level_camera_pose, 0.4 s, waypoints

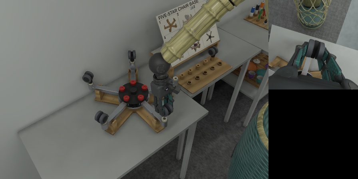R 95 855 730, 10 99 -14, -79 0 -61, 41. Camera 1033, -3 71 70, 100 4 0
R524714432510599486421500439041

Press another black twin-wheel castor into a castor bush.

R524714432510599486421500439031
